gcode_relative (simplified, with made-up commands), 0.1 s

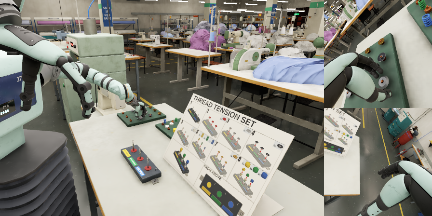R 467 -309 1225, 0 0 -100, 100 0 0, 81, tips 13 -10 103, 18 89 104, 3 90 105. L 365 535 835, 1 2 -100, -43 -90 -3, 34, tips 12 -16 105, 20 -63 105, 5 -63 105. Base. Camera 664 -575 1336, -14 92 -37, 99 15 -1

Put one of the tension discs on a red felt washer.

T2 G91 G1 X0.0 Y0.0 Z0.0 A0.0 B0.0 C0.0 S22.4
